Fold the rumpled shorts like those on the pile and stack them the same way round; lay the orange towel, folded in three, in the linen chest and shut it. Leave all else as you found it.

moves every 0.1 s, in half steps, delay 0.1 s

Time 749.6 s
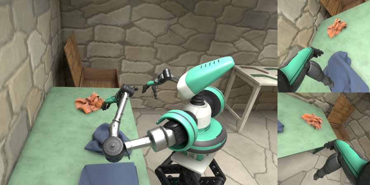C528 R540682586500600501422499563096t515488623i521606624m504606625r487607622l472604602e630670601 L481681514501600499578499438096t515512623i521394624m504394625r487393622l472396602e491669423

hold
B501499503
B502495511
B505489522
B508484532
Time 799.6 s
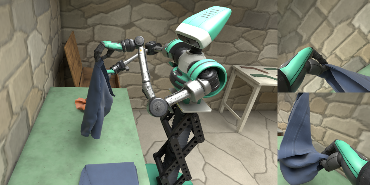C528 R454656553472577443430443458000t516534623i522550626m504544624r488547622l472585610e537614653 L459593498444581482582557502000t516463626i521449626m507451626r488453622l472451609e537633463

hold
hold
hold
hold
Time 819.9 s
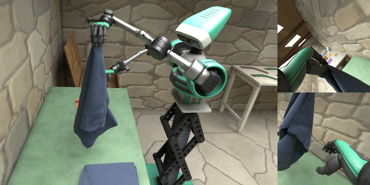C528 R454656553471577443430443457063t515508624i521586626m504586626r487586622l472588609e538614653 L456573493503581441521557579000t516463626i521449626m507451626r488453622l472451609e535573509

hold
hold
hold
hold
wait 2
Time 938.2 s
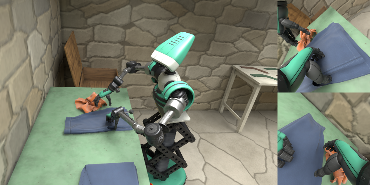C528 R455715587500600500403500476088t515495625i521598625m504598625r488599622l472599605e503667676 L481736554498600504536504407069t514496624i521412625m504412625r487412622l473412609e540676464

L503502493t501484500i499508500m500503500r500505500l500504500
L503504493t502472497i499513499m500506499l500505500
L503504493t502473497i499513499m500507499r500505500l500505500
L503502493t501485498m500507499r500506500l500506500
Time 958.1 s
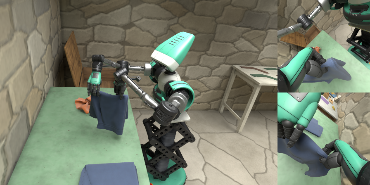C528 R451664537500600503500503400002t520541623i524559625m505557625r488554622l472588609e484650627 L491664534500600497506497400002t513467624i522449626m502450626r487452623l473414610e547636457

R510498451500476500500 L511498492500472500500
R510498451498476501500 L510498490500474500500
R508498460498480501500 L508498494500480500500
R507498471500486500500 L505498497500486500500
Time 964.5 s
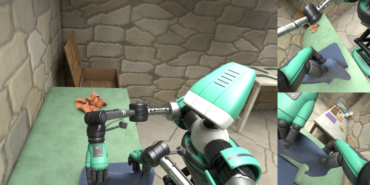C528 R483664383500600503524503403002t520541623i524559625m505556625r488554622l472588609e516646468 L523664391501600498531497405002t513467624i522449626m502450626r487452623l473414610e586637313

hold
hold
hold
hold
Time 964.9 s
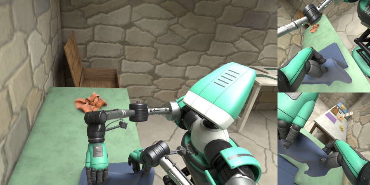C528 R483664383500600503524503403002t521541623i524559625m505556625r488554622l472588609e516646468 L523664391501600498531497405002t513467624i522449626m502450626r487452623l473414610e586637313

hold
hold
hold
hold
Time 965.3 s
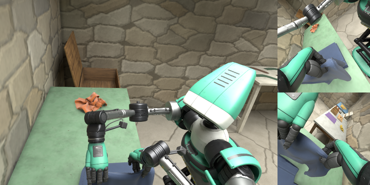C528 R483664383500600503524503403002t521541623i524559625m505556625r488554622l472588610e516646468 L523664391501600498531497405002t513467624i522449626m502450626r487452623l473414610e586637313

hold
hold
hold
hold
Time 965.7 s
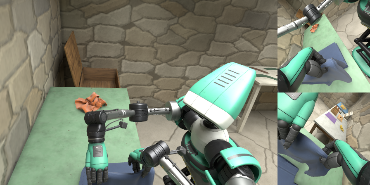C528 R483664383500600503524503403002t521541623i524559625m505556625r488554622l472588609e516646468 L523664391501600498531497405002t513467624i522449626m502450626r487452623l473414610e586637313

hold
hold
hold
hold
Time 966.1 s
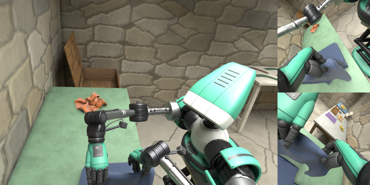C528 R483664383500600503524503403002t520541623i524559625m505556625r488554622l472588609e516646468 L523664391501600498531497405002t513467624i522449626m502450626r487452623l473414610e586637313

hold
hold
hold
R500506503497500500500 L498508501497500500500
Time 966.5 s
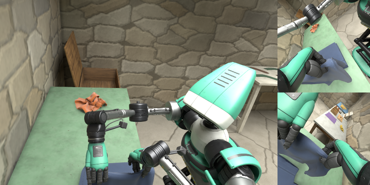C528 R483664383500600503524503403002t520541623i524559625m505556625r488554622l472588609e516646468 L523664391501600498531497405002t513467624i522449626m502450626r487452623l473414610e586637313

R498516504492500499500 L497516502493500497500
R495528506485502496500 L496528505488502496500
R492534510482502495500 L496534508485502496500
R493538515481502497500 L495540511485500496500
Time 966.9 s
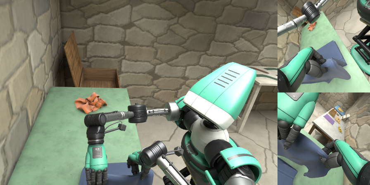C528 R482668383502600495523495403002t520541623i524560625m505556625r488554622l472588609e515651472 L522668391503600491530491405002t513467624i522449626m502450626r487452623l473414610e583637314

R496540515481502497500 L496540512485500496500
R497540519482500495500 L497540517488502496500
R496540522485500496500 L496540522489500498500
R495540528486500498500t500531483 L495540528489500498500e465492517
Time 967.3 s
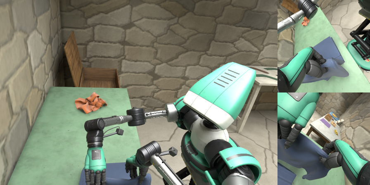C528 R481677386504598481522481404002t520541622i524560625m505556625r488554622l472588609e514663481 L521677394506598481529480406002t513467624i522450626m502450626r487452623l473414610e577637317

R495538531486500498500 L495536531490500497500
R494530536487500495500 L494530536492500499500
R492524540488500496500r500499500 L493524542493500497500
R492520545489500498500 L492518545493498497500
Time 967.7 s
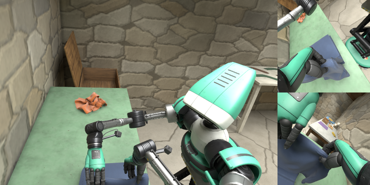C528 R480686394506595471521470407001t521542623i524560625m505556625r488554622l472588609e516674492 L520686402508596474528473408002t513467624i522450626m502450626r487452623l473414610e567635323

R492514547490498497500i496480492m500489495e510520542 L493514546494498499500
R492512547490498497500e510516542 L493512546496500501500
R491512546490500497500 L492512547497500500500
R491514546490500497500 L491514546496500498500e463490538
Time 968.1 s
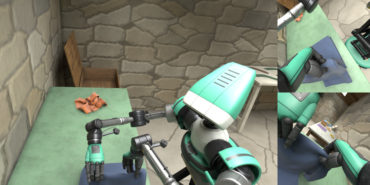C528 R478688403508593464521463409001t520542622i519561625m505555625r488553622l472588609e518677499 L518688410509595470528469409002t513467624i522450626m502450626r487452623l473414610e560634328

R491516546493500497500 L492516545494500499500e466488539
R491516546494500499500 L492516545e467494540
R492518545494500499500 L493516546497500500500e467502540
R492516545494500499500 L492516545496500498500e468500542
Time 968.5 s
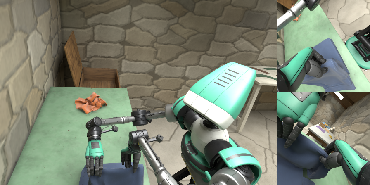C528 R476692412509591459521458412001t520543622i519561625m505555625r488553622l472588609e521681506 L516692420510594468528466410002t513467625i522450626m502450626r487452623l473414610e552633337

R491520543496500498500 L494520543496500498500e469500546
R491524543496500498500 L493522542497500500500
R493522542494500499500 L493522542
R493528539494500499500 L494526541
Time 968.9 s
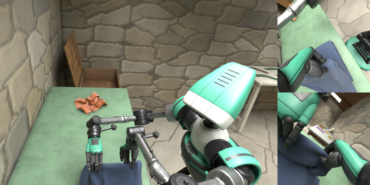C528 R474697422510589456520455413001t520543622i519561625m505555625r488553622l472588609e524684511 L514697429511593465527463411002t513467625i522450626m502450626r487452623l473414610e546633346

R492528537494500499500 L495528538
R492530537496500498500 L494530536
R492530535496500498500 L494530533
R495524528494500499500 L497524527
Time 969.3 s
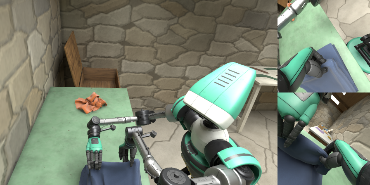C528 R473703430511587452520451415001t520543622i519561625m505555625r488553622l472588609e528687515 L513703438511593465527463411002t513467625i522450626m502450626r487452623l473414610e541636354

R497520519i501478491 L498518518
R500510510 L499508508
L500502503
hold
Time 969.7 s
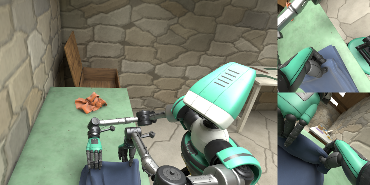C528 R472707433511586451520449416001t521542622i523561625m505556626r488553622l472588609e529689517 L512707441511593465527463411002t513467625i522450626m502450626r487452623l473414610e539639358

hold
R500498500
hold
L501498502
L501496502
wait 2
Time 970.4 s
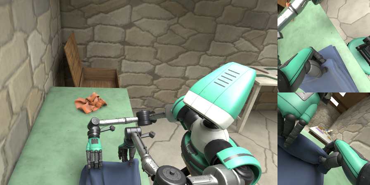C528 R472707433511586451520450416001t521542622i523561625m505556626r488553622l472588609e529689517 L512706441511593465527464411002t513467625i522450626m502450626r487452623l473414610e539639358

hold
R499504506 L500506507
R499512513497500500500 L499512513e494500516
R496520522 L498520521e492504523
R495526528497502500500 L497526527e491506526
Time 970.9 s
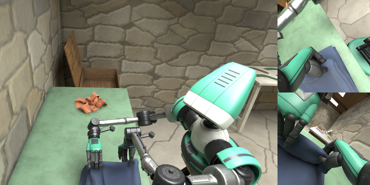C528 R472709435512586450520449417001t521542622i523561625m505556626r488553622l472588609e530689517 L512708443511593465527463411002t513467625i522450626m502450626r487452623l473414610e539639359

R495526531494502499500 L496528529e491510529
R496528529 L496528529e491516529
R495528528497500500500 L496530529
R495530528497500500500 L495528528
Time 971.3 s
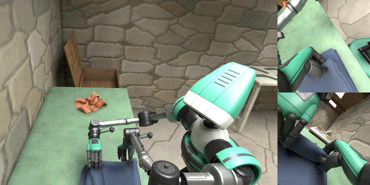C528 R471715441512584447519446418001t521542622i523560625m505556626r488553622l472588609e532691519 L511715449511593465527463411002t513467625i522450626m502450626r487452623l473414610e537641365

R493530529497500500500 L495528528
R495530528 L495528528
R497530527 L497530527
R496530525 L496530525
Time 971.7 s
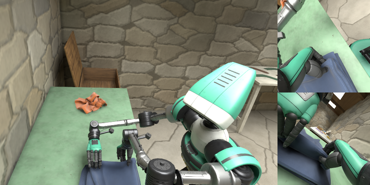C528 R469722448512583446519445419001t521542622i523560625m505556626r488553622l472588609e533692519 L510722456511593465527463411002t513467625i522450626m502450626r487452623l473414610e535647373

R496524522 L496524522
R497516517 L497516517
R499508508t499531482 L499508508
hold
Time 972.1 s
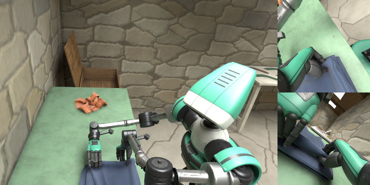C528 R469726451512583446519445419002t521542623i523560625m505557626r488553622l472588609e533693519 L509726459511593465527463411002t513467625i522449626m502450626r487452622l473414610e534649377

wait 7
R500500500
hold
hold
hold
hold
Rt498526486i497483493m499491495r500502500 Lt506464483i497519490m503509494r500498500l500501500
Rt496506497i497497498m499503498r499511501l500498500 Lt504484494i499499499m501496498r500489500l500504500e501510494
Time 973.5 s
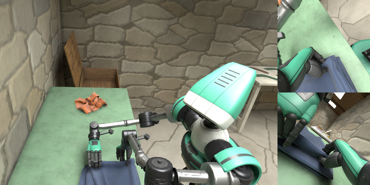C528 R469726451512583446519445419002t521542623i523560625m505557626r488553622l472588609e533693519 L509726459511593465527463411002t513467625i522449626m502450626r487452622l473414610e534649377

R498502501t494483501i498511500m499512499r500517501l500493500 Lt502507500i499484501m501479501r500480500l500506500
Rt495476502i499514500m500513499r499518500l500492500 Lt502515500i499480500m501482499r500477501l499504500
Rt496474502i500515500m500516500r501511499 L500500500t502520501i499479498m502484498r500487499l500503500
R502500499i500508500m500509500r500507499l500497500 L502500499t501515500m502490499r500491499l500502499
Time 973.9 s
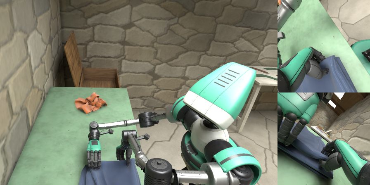C528 R468726451512583446519445419026t516529623i521571625m504569625r487571623l472581610e533693519 L509726459511593465527463411028t515475624i521433626m503432626r487431623l472420610e534651377

Rt498485501i500502500l500497500 Lt500505500i500494499m501494500r500495499
Rt498486500 Lt500499500i500500501
Rt499486500m500499500
R502504499t499486501 L499498498e501512494
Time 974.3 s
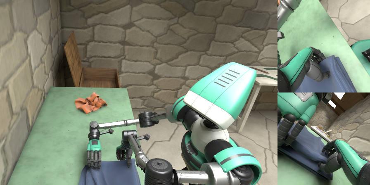C528 R469725451512583446519445419039t515522623i521576625m504576625r487576622l472578610e533693519 L509726459511593465527463411044t515483624i521424625m504424625r487425622l472422609e534651377

Lm500501500e501514494
R500502497t499487501 L500498497
R500502497t499488501
R502502499t499489501 L499496498
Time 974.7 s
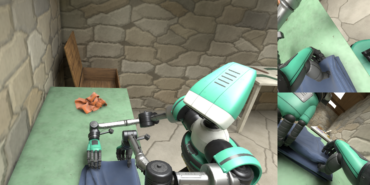C528 R469724450512583446519445419043t515517624i521575625m504575625r487576622l472577610e533692519 L509726458511593465527463411042t515482624i521425626m504425625r487424622l472422609e535652376

R501500502 L500494500
R500498503t500502501i500498500m500499500r500495500l501496500 L498492501
R499494506t501512499i500494499m500498500l501495500 L498488504
R497486510t502520497i500491499m500496500 L497482507
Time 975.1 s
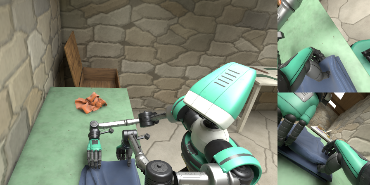C528 R469724451512584447519445418041t515518624i521573625m504574625r487572622l473574610e534692519 L509724459511593465527463411042t515482624i521425626m504425625r487424622l472422609e535652376

R498476514t502518497i500492499m500495500r500496500l500496500 L499474508
R497468519t500494501i500505501m500502501r500505500l500505500 L498466511
R497474517 L498472511e499498508
R497488507m500504500 Le500504503
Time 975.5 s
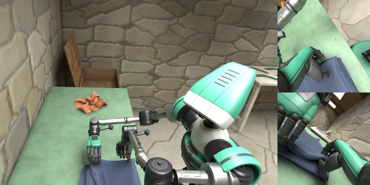C528 R468719454512583446519445419029t516527623i521570625m504572625r487572622l473574610e533691521 L508718461511593465527463411042t515482624i521425626m504425625r487424622l472422609e534650377

L501498502
hold
hold
hold
hold
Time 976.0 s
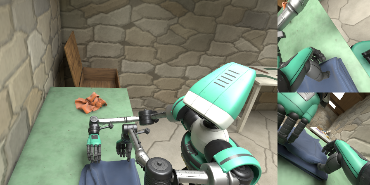C528 R468718454512583446519445419041t515519624i521575625m504575625r487576622l473578610e533691521 L508718461511593465527463411042t515482624i521425626m504425625r487424622l472422609e534650377

hold
R499482506t500496500i500503500m500503500r500503500l500503500 L499482498t500503500i500497499m500496500r500496500l500497500
R498464514t500491500i500509500m500509500r500508500l500506500 L500462497t500509500i500491499m500490500r500491500l500491500
R498446521t500486500i500514500m500514500r500513500l500513499 L503440493501498502500t500514500i500486500m500485500r500486500l501489500
R498436526502502499500t500483500i500517500m500517500r500517500l500515497 L502428486502496503500t500517500i500483500m500483500r500483500l501487498
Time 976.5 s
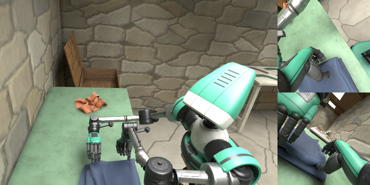C528 R467713456512583446519445419052t515513625i521580626m504580625r487581622l473582610e533689523 L508712461511593465527464411053t515487624i521419625m504419625r487418622l472416609e534647376

R501438526507510500500t500487500i500513500m500513500l500512496 L504430468508490504500t500513500
R506450523513516501500e518476546 L506442449513482505500l500495498
R511462519516518501500 L506452432516480506500l499496499
R514468517513516501500t500499500 L506460425515482507500e533482404
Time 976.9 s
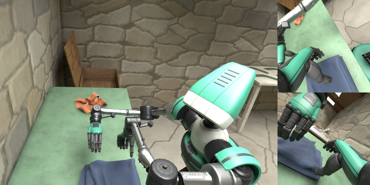C528 R468702461508586450513449415081t515499625i521595626m504595625r487595622l473594607e535685530 L509700455510595471535470412082t515502624i521405625m504405625r487404622l473406607e536643366

R518474515512516499500 L507468419512482506500l500499500e539488406
R519476513510514500500 L506472418512484506500l500499500e546498409
R521478512511514502500 L506476418513484505500e555500411
R521480509513514501500 L507480417513484505500
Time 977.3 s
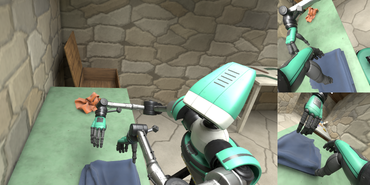C528 R471696465502591459502459409083t515498625i521596626m504596625r487596622l473594607e541680540 L510692436507599484550483415083t515502624i521405625m504404625r487404622l472403606e548641340

R522478507512516499500 L508480414512484506500
R522476504512518499500 L509480415511482505500
R526474502513520498500 L510482417509482506500
R527476500515522497500 L512484416507482507500
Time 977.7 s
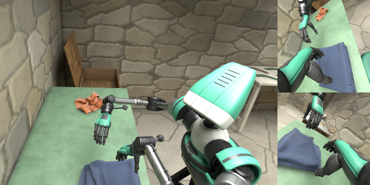C528 R475692467497594466491466406083t515498625i521596626m504596625r487596622l473594607e545676546 L512688420504600494560493420083t515502624i521405625m504404625r487404622l472403606e560642327

R530478498515524497500 L511484414509482509500e592506443
R532478497514524495500 L511486414509482509500e593504455
R534478493514524495500 L512488416507482507500
R533478491512522496500 L511490419507484507500
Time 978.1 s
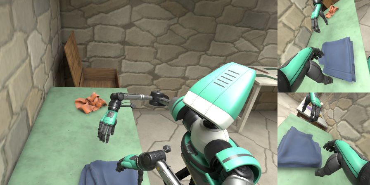C528 R482687467495597478474477406083t515498625i521596626m504596625r487596622l473594607e550669551 L514685402498600501570502429083t515502624i521405625m504404625r487404622l472403606e579644315

R529484492510518498500 L511496432506488505500
R518490495509514499500 L507498451505490504500
R508496497 L503500476
R503498500
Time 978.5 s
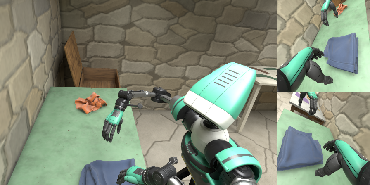C528 R488684466494599487460485409083t515498625i521596626m504596625r487596622l473594607e551664554 L516683388493600506577509437083t515502624i521405625m504404625r487404622l472403606e597647310

hold
L500498500
hold
B500498500
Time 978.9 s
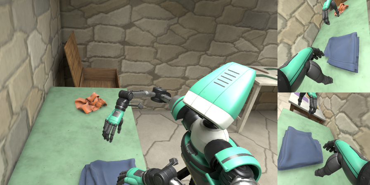C528 R488684466494599487460486410083t515498625i521596626m504596625r487596622l473594607e552664554 L516683387493600506577509437083t515502624i521405625m504404625r487404622l472403606e598647310

L500500500 B500494500
B500489500
B500485500
B500481500
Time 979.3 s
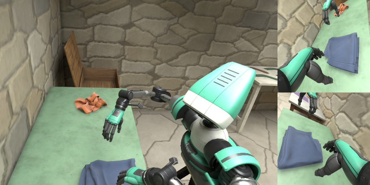C528 R488683467494599487460486409083t515498625i521596626m504596625r487596622l473594607e551664556 L516683388493600506577509437083t515502624i521405625m504404625r487404622l472403606e597647312

B500477499
B500473499
B501469500
B501465500
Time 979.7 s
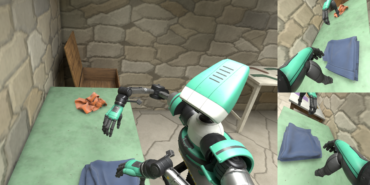C528 R485683479494599487460486410083t515498625i521596626m504596625r487596622l473594607e548664569 L513683400493600506577509437083t515502624i521405625m504404625r487404622l472403606e594647325

B500461499
B500458499
B500455500
B500452500
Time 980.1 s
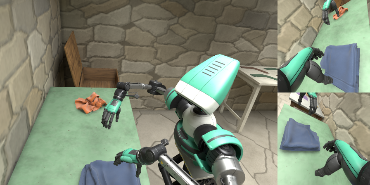C528 R482683496494599487460486410083t515498625i521596626m504596625r487596622l473594607e545664587 L510683417493600506577509437083t515502624i521405625m504404625r487404622l472403606e590647343

B500449499
B501446499
B501444499
B501442499
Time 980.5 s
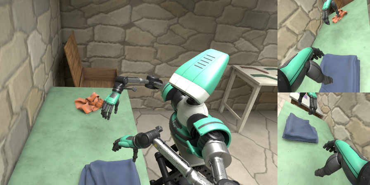C528 R478683516494599487459486410083t515498625i521596626m504596625r487596622l473594607e542664604 L506683437493600506577509437083t515502624i521405625m504404625r487404622l472403606e587647359

B500440499
B500438500
B500437499
B501436499
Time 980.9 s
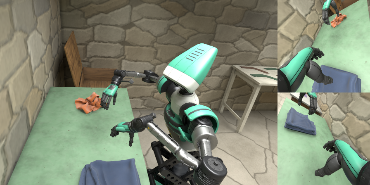C528 R472683545494599487459486410083t515498625i521596626m504596625r487596622l473594607e536664636 L500683466493600506577509437083t515502624i521405625m504404625r487404622l472404606e580647392

B501435499
B501435499
B500435499
B500435499
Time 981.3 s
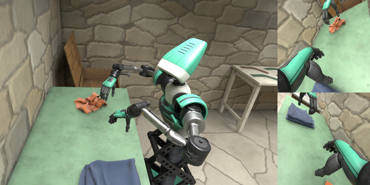C528 R467684569494599487459486410083t515498625i521596626m504596625r487596622l473594607e532664657 L494683490493600506577509436083t515502624i521405625m504404625r487404622l472404606e575647412

B501435499
B501436499
B501437500
B500439500
